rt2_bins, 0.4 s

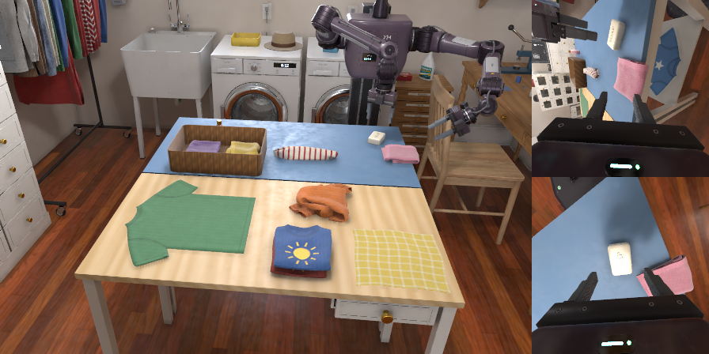R 437 3 110, 0 0 -100, 43 90 0, 84. L 571 203 117, -3 -83 -56, 1 56 -83, 46. Base. Camera 2239 -305 870, -85 -9 -51, -10 99 0

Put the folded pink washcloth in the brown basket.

0 128 128 96 128 129 128 66 129 121 84 112 127 128 141 128 128 128
